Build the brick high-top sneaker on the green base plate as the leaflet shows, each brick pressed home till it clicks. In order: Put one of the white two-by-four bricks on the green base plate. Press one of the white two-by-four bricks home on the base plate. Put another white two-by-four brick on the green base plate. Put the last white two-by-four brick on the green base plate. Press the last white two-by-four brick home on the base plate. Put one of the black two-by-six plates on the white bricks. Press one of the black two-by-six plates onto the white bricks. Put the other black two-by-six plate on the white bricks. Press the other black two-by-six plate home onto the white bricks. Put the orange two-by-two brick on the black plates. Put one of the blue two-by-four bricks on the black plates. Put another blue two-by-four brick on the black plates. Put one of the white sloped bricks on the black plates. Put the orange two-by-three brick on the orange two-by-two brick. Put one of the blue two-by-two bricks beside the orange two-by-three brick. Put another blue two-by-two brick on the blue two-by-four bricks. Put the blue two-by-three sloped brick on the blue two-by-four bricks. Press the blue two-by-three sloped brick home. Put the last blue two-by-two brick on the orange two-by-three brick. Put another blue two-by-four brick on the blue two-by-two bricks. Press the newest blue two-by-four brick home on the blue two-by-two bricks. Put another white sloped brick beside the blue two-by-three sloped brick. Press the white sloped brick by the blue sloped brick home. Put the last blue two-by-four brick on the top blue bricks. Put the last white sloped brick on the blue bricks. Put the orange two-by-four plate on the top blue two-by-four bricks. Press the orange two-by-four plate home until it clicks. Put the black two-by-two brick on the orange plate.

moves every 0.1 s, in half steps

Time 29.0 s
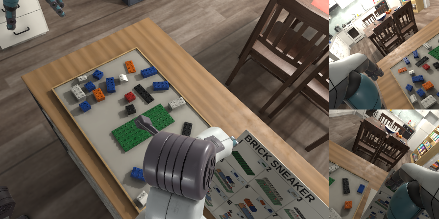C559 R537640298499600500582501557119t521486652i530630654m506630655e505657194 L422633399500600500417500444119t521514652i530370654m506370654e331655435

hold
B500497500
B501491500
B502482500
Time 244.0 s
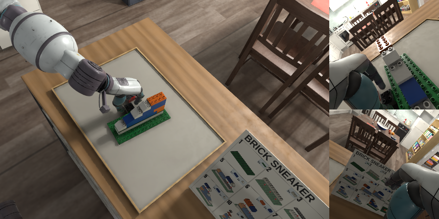C559 R554623246499600500582501557119t521486652i530630654m506630655e505648154 L492704371503600502416504446022t522472653i522412655m509446593e370634417

L498516499t500496500i501505500
Lt500496500i501505500
Li501505500
Lt500496500i500505500
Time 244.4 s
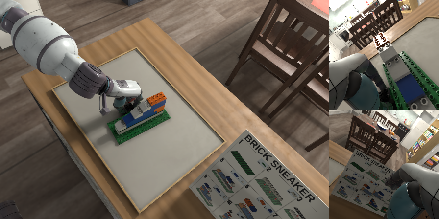C559 R553623246499600500582501557119t521486652i530630654m506630655e505648154 L491706371503600502416504446015t522467653i523418655m509446593e370636417

Lt500493498i500508498m500500498
Lt501483495i502517495m500501496
L499498502t502475492i504524491
L500482500i504523492m500500496e498486499
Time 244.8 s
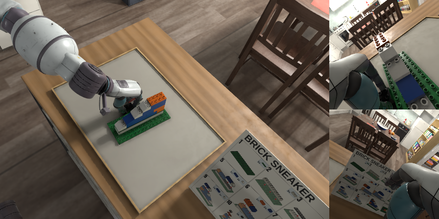C559 R554623246499600500582501557119t521486652i530630654m506630655e505648154 L491706371503600502416504446012t521466653i523420655m509446590e370636417

L502464501500502500500t503474493i504524492m500500496e497478498
L507456500500510500500m500500496e491478499
L513452499500522500500t503474492m500500496e488482499
L524432497499540502500e483476500
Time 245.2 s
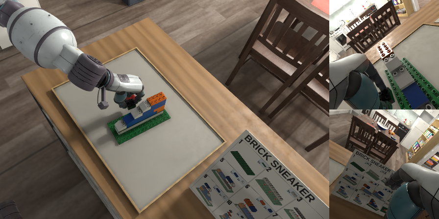C559 R554623246499600500582501557119t521486652i530630654m506630655e505648154 L493697371503600502412504453012t521465653i523420655m509446585e368631417

L534410499499556502500m500500496e487474498
L542402499498564499500e492462494
L543408498498566499500m500500496e503464492
L541434497498568499500e519492494
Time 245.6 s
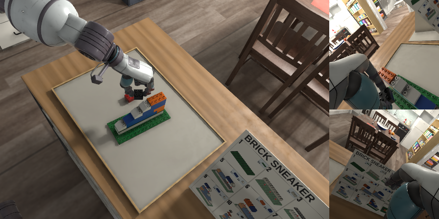C559 R553623246499600500582501557119t521486652i530630654m506630655e505648154 L501678371503600501400503495012t521465653i523420655m509446581e367624416

L543466498498570499500m500499498e537524496
L546492500497570501500e549540495
L546500500497572501500e568546489
L546502497497572501500e580550482
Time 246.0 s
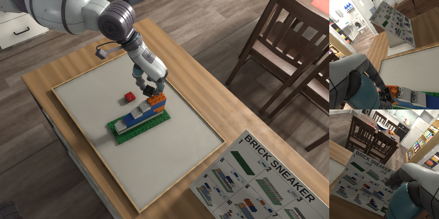C559 R554623246499600500582501557119t521486652i530630654m506630655e505648154 L510674370503600499411503545012t521465653i523420655m509445579e378630414

L545502494498570499500e587548475
Re499498497 L542502495500564500500e589532466
L531502497500550500500
L518504498500532500500
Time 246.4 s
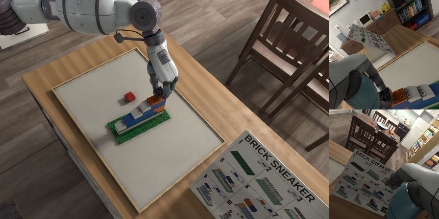C559 R554623246499600500582501557119t521486652i530630654m506630655e505647154 L518674369503600497440504580012t521465653i523420655m509445579e395638408

L506516499501514503500
L503520499
L502516501
L500506500
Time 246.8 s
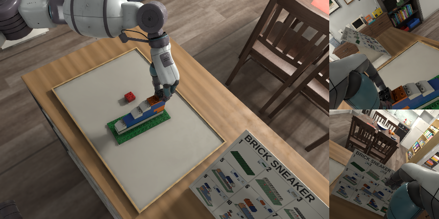C559 R553623246499600500582501557119t521486652i530630654m506630655e505648154 L519676369502600497445504584012t521465653i523420655m509445579e398640407

hold
hold
L500500500500500500500
L500496500
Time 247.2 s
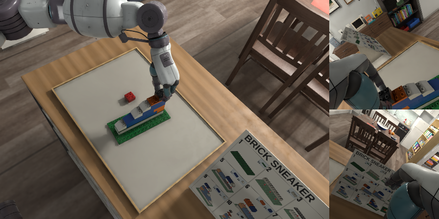C559 R554623246499600500582501557119t521486652i530630654m506630655e505648154 L519676369502600497445503584012t521465653i523420655m509445579e398640407

L502496501
L501496503
L501502503
L502506501500498500500
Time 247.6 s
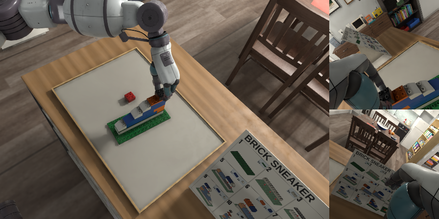C559 R554623246499600500582501557119t521486652i530630654m506630655e505648154 L519676370502600497445503584012t521465653i523420655m509445579e398640407

L503506499500496500500
L501502498500496500500
L500502500500502500500
L499504502500508500500
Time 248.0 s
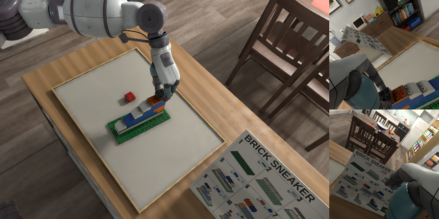C559 R554623246499600500582501557119t521486652i530630654m506630655e505648154 L520676370502600497445503584012t521465653i523420655m509445579e398640407

L499508502500504500500
L500514500500498500500e496500502
L500520500e493500503
L500524500
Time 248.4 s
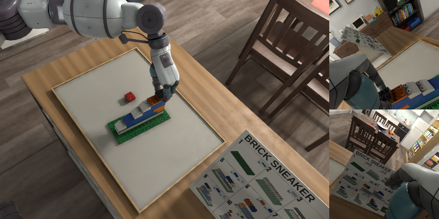C559 R553623246499600500582501557119t521486652i530630654m506630655e505647154 L519677370502600497445504583012t521465653i523420655m509445579e398640407

Lt504475493m500499500
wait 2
L500514500t502487497i502513497
L500510500t500499500i500500501m500501500
L500508500t500501500i500499500
L500506500
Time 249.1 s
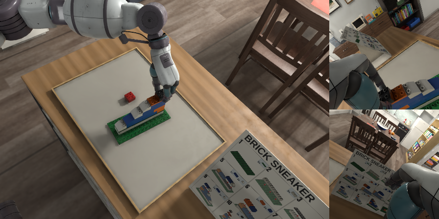C559 R553623246499600500582501557119t521486652i530630654m506630655e505647154 L519678370502600497445503583014t521466653i523418655m509445579e398640407

L502500501t500501500i500500499
L500490500i500499500
L500466500t500504500i499495500m500500501
L499440504t500502500i499498500m500500504
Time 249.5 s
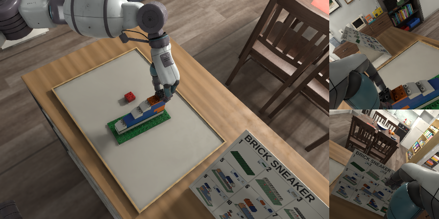C559 R554623246499600500582501557119t521486652i530630654m506630655e505647154 L520675370502600497445504583017t521468653i523416655m509445579e398639407

L491420530t500504500i499496500m500500506e498460496
L484416552t500506500i499494500m500500507e494458498
L485442543t501509500i499491500m500500507e493474500
Lt500511500i499490500m500500507e500492500
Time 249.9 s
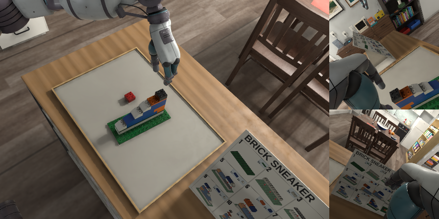C559 R553623246499600500582501557119t521486652i530630654m506630655e505648154 L517660377502600497445504583027t521475653i522409655m509446587e397632406

L501500503t501512500i500489500m500500505
Lt500512500i500489500m500500503
Lt500512500i500489500m500500502
Lt500511500i500489500
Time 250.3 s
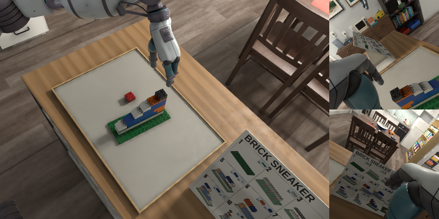C559 R554623246499600500582501557119t521486652i530630654m506630655e505648154 L517660378502600497445503584048t521489653i521395655m509446592e397632406

L498500499t500508500
hold
hold
L500500500
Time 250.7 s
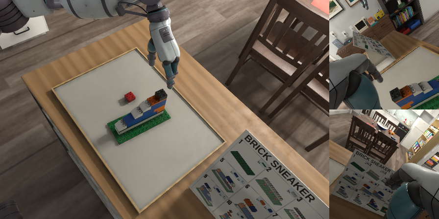C559 R554623246499600500582501557119t521486652i530630654m506630655e505648154 L517660377502600497445503584060t521497653i521388655m509446593e397632406

hold
hold
hold
hold
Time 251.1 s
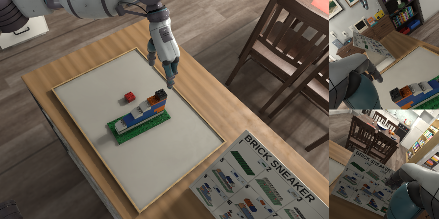C559 R554623246499600500582501557119t521486652i530630654m506630655e505648154 L517660377502600497445503584060t521497653i521388655m509446593e397632406

hold
hold
hold
hold
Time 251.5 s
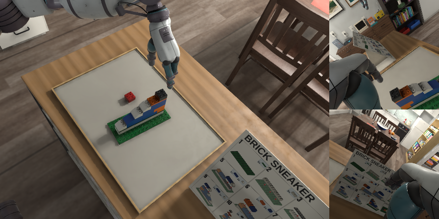C559 R554623246499600500582501557119t521486652i530630654m506630655e505648154 L517660377502600497445503584060t521497653i521388655m509446593e397632406

done
